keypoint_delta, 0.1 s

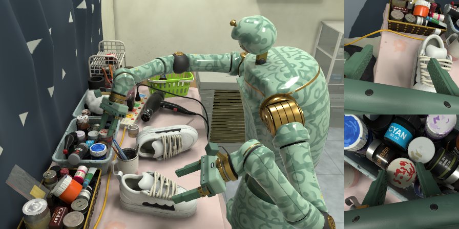R -243 662 1040, -33 87 -36, -72 2 70, 46. L 32 565 627, -86 50 8, 9 0 100, 91. Camera 770, 1 49 87, 100 -2 0

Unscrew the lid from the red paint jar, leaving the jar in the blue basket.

R503466503494500508508500494 L500500500
